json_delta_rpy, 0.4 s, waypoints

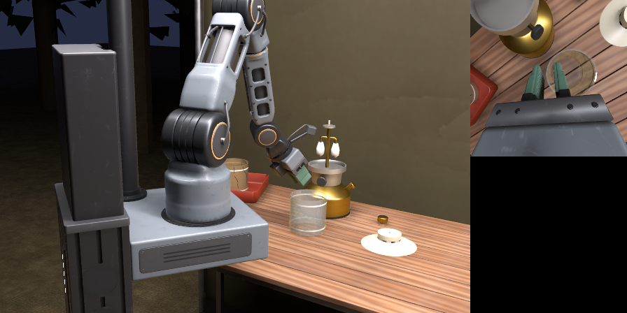R 428 227 140, 64 9 -76, 15 -99 2, 20. Base. Camera -268 -1052 588, 35 90 -26, 93 -36 1

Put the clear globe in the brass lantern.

{"arm": {"position": {"x": 0.7, "y": 6.3, "z": -35.2}}}
